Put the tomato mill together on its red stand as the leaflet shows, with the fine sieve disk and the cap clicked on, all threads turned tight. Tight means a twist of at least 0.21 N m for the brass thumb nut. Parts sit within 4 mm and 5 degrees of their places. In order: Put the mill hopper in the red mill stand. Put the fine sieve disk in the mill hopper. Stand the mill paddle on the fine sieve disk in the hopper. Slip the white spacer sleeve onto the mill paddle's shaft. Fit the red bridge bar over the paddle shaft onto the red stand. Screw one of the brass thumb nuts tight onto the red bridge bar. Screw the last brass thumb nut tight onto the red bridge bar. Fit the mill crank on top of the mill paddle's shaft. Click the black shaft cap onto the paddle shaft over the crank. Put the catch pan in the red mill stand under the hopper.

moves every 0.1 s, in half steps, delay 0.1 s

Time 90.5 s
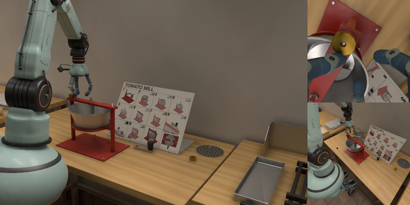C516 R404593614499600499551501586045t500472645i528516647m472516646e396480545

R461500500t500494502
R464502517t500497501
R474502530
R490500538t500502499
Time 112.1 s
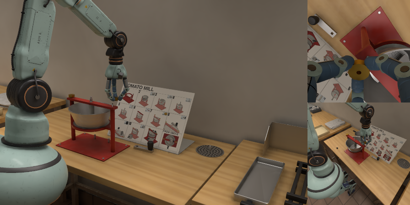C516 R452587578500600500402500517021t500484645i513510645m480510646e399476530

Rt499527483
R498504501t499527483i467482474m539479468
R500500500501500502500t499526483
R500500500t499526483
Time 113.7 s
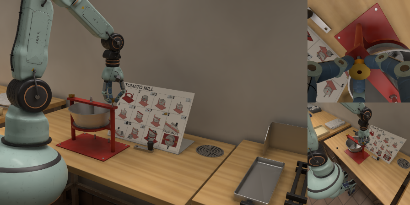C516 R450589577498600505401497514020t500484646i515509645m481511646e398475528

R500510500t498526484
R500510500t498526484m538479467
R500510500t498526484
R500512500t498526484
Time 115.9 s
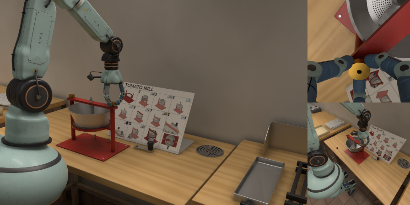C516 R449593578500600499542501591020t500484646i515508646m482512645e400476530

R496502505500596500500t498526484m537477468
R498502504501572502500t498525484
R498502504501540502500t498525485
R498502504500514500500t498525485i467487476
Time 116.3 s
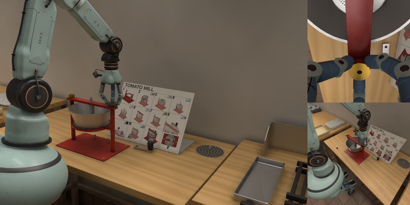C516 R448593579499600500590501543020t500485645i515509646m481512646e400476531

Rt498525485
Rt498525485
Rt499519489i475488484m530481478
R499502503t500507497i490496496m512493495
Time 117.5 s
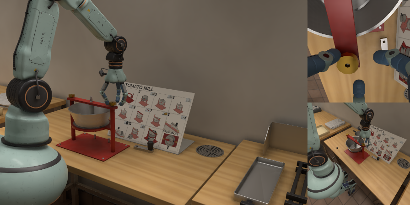C516 R453592581499600500593501537051t500463646i527516646m472516646e402477533

R525500527t500502500
R538500512t500505500
R541500494t500507500
R537500473t500510499
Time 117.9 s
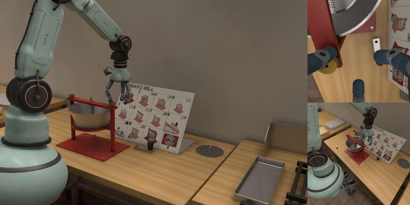C516 R458592587499600500593501536054t500459647i528516646m472516646e406479537

R528502453t500513499
R507502442t500506500
R483500456
R466500478t500498501
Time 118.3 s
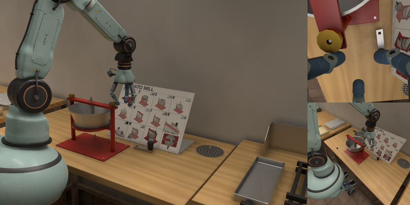C516 R462593578499600500593501536046t500471646i528516646m472516646e407479535

R463500492
R466500509t500496501
R469500523t500495501
R480500537t500497500
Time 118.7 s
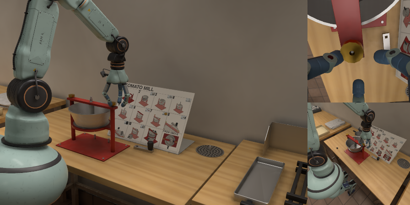C516 R454592577499600500593501538048t500468647i528516646m472516646e402477532

R497500541
R515500537t500502499
R530500526t500504499
R538500512t500506499
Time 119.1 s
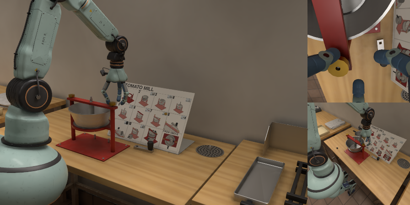C516 R454592585499600499593501537052t500462647i528516646m472516646e404478535

R544502495t500508498
R537502473t500509498
R528502453t500508498
R505500453
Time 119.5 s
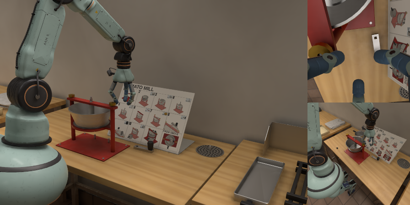C516 R462593583499600500593501536046t500471645i528516646m472516646e408479537

R483500464t500499501
R469500479t500497501
R463500492t500497501
R463500508t500495501
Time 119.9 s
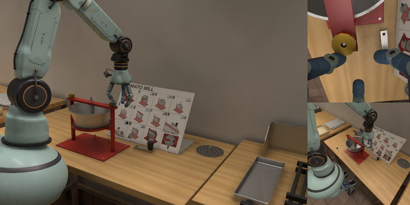C516 R458593576499600500593501537045t500472645i528516646m472516646e404478533

R469500523
R483500538t500497501
R497500541
R515500537t500502500
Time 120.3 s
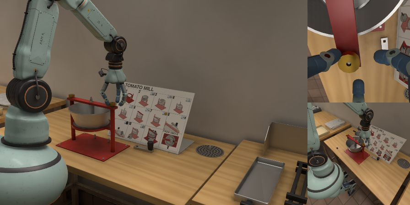C516 R453593581499600499593501538051t500464647i528516646m472516646e402477533

R529500529t500504499
R539500514t500506499
R544500495t500509498
R537500473
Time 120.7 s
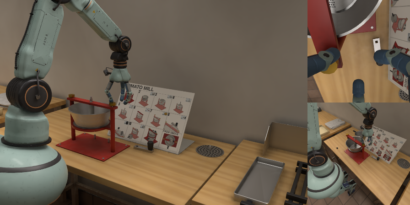C516 R458593587499600500593501536052t500461648i528516646m472516646e406479537

R530502452t500511498
R505500450
R483500464t500499500
R468500482t500497500
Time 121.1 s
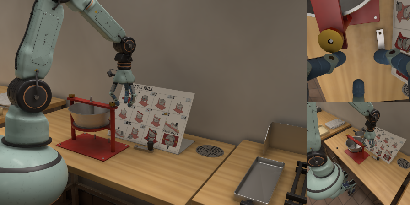C516 R461593578499600500593501537045t500472646i528516646m472516646e407479535

R464502494t500497501
R466500509t500496501
R468500521t500495501
R480500521t500497501
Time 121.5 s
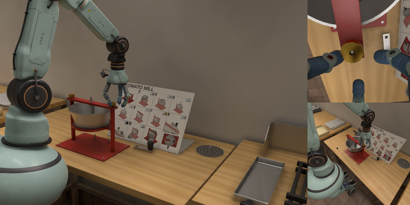C516 R454593577499600500593501538048t500468647i528516646m472516646e402477532

hold
Rt500501500
hold
R500500504t500503499
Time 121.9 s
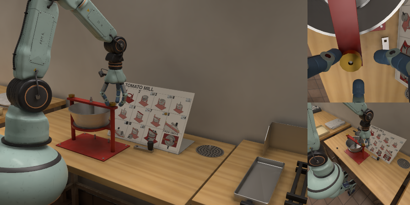C516 R453593579499600500593501537050t500465647i528516646m472516646e402477532

R501500518
R504500530t500504499
R515500533
R529500529t500506499
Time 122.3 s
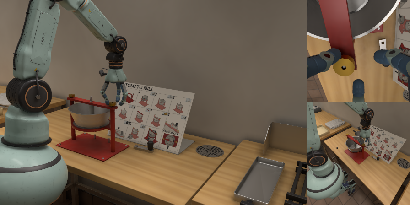C516 R453593583499600499593501537050t500464647i528516646m472516646e403478534

R540500513
R543502493t500508498
R536502471t500507498
R522500459t500503499
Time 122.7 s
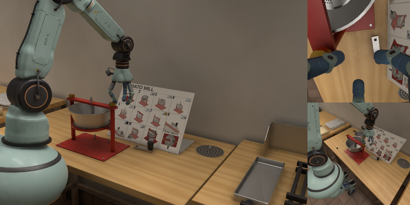C516 R461593585499600500593501537046t500471646i528516646m472516646e407479537

R501500460t500499500
R482500466t500497501
R471500478t500496501
R463502489
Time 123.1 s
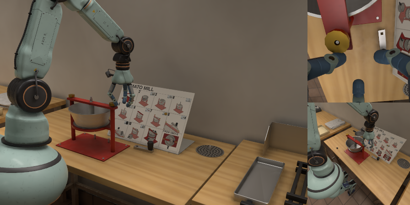C516 R460593577499600500593501537045t500473645i528516646m472516646e406478534

R461502509t500494502
R468502524t500494502
R482500536
R499500540
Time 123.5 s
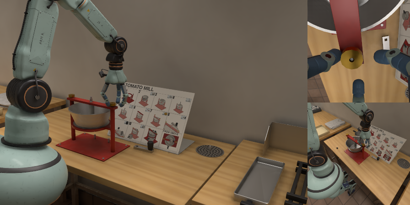C516 R453593579499600500593501538050t500465648i528516646m472516646e402477532

R514500536t500502499
R528500527t500504499
R538500512t500506498
R544500495t500508498
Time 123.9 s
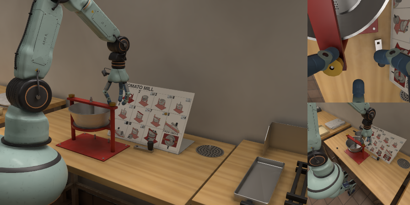C516 R456593586499600499593501537052t500461648i528516646m472516646e405479536

R537500473t500509498
R527500451t500509498
R504500451
R481500465t500499501
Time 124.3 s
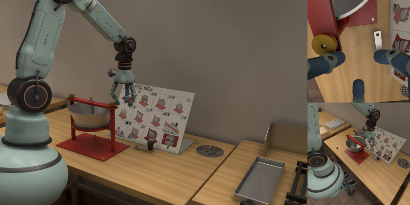C516 R463593580499600500593501537046t500471646i528516646m472516646e408479536

R469500479t500497501
R463502492t500496501
R457502507t500493502
R456500517t500493502
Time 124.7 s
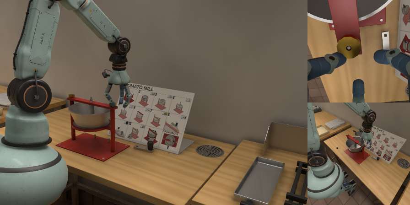C516 R456593576499600500593501538046t500471646i528516646m472516646e403477532

R466500513
R479500501500494500500t500499500
R491500496501456502500t500501499
R497500499501414502500t500502499
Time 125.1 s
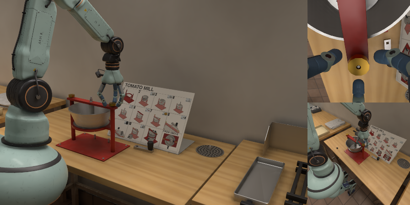C516 R450593578500600500590501543049t500466647i528516646m472516646e400476531

R501500502500394500500
R501500502500392500500t500501500
R500500500500392500500
R500500500500392500500
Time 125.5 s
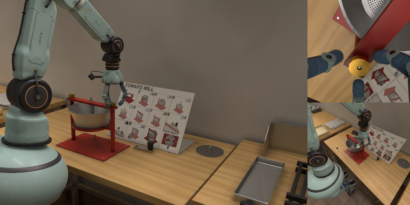C516 R450593578499600500535501594048t500468646i528516646m472516646e400476531

R500500500500392500500
R500500500500392500500
R500500500500390500500
R500500500500392500500
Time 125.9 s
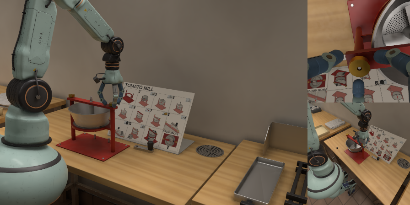C516 R450593578499600499456500590048t500468646i528516646m472516646e400476531

R500500500500392500500
R500500500500392500500
R500500500500390500500
R500500500500390500500
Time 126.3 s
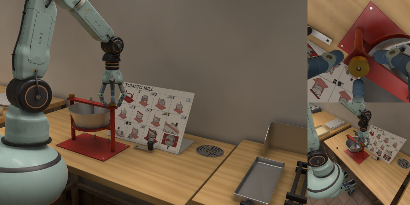C516 R450593578499600499404499530048t500468646i528516646m472516646e400476531

R500500500501392502500
R500500500501400502500
R500500500502436499500
hold
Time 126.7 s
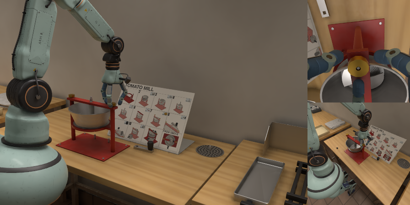C516 R450593578499600499410499456048t500468646i528516646m472516646e400476531

hold
R500500500500500500500
hold
Rt500505500i496498500m503498500
hold
Rt500505500m503498500
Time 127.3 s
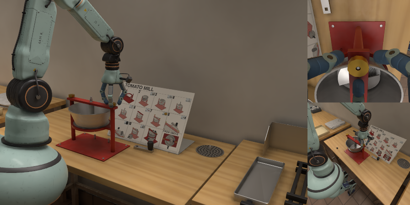C516 R449593578499600500412499453044t500470646i526515646m473515646e400476531

Rt500505500i496498500m503499500
Rt500505500m503499500
Rt500505500i496498500m503499500
Rt500505500i496498500m503498500
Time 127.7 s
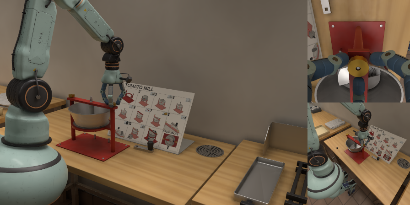C516 R449593578499600500412499453034t500477646i522513646m477513646e400476531

Rt500505500m503498500
Rt500499500i496498500m503498500
Rt500499500i496498501m503498501
Rm503498501
Ri501500500m504498500
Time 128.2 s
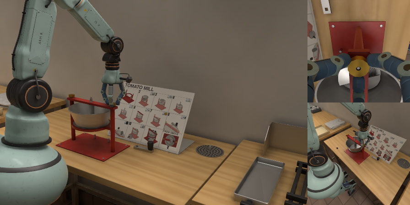C516 R449593578499600500412499453027t500478647i518510647m480511647e400476531

Rt500507498i492495496m507496497
Rt500519491i477487486m521488487
Rt500523487i471483480m527484481
Rt500522488i473484481m526485482
R500500500500504500500
R498500501500524500500m525484483
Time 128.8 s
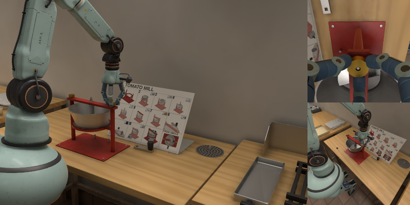C516 R449593578499600500412499453022t500481646i515510646m483511646e400476531

R498500504500550500500
R498502504500576500500
R499500503500598500500t500524487i471482478m527482480
R499500503500606500500t500527484i468480474m530480476
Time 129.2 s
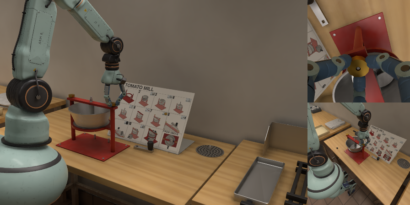C516 R449593578499600500400499494022t500481646i515510646m484510646e400476531

R499500503500608500500t500529482i465479471m533479473
R498500501500608500500
R498500501500608500500m532479473
R498500501500608500500
